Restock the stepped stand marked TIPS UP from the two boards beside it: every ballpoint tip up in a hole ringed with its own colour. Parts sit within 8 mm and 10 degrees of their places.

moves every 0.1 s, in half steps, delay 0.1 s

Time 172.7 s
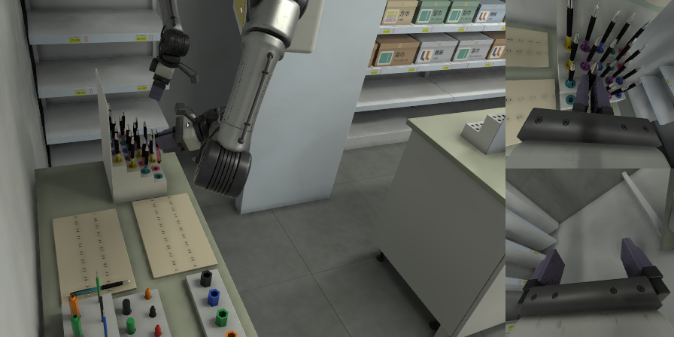C536 R443684596469595500499500400094e443599665 L458676511408539497493489599008e502637434

L493506512487514506500
L499504504
L500502500
hold
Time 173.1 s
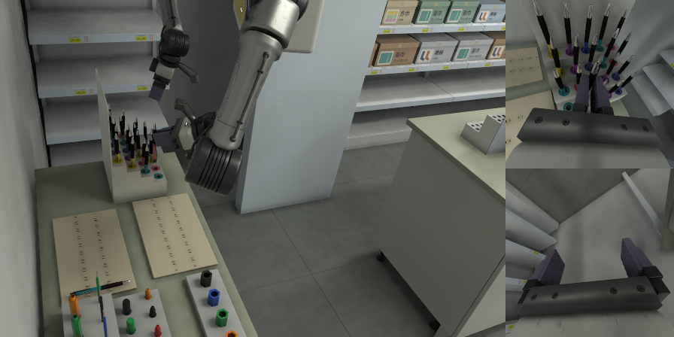C536 R443684596469595500499500400094e443599665 L456677515406534505505500600008e499637435

hold
L500508500
L500520500
L500530500
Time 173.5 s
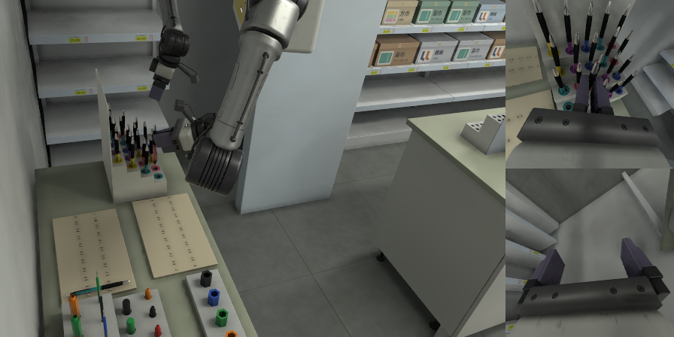C536 R443684596469595500499500400094e443599665 L456680515406534505505500600008e499637436

L500538500
L500542500
L500544500
L500536500
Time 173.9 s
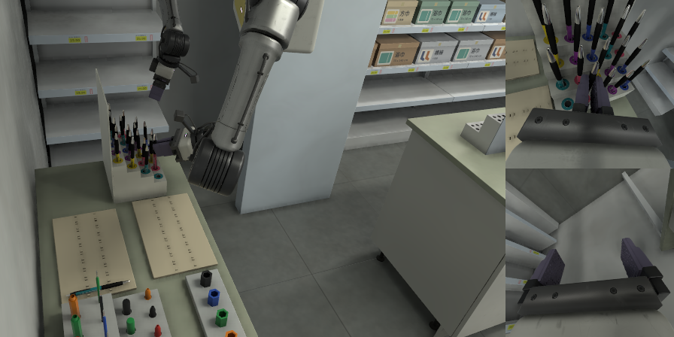C536 R443684596469595500499500400094e443599665 L456688515406534505505500600008e500639438

L500526500
L500514500
hold
hold
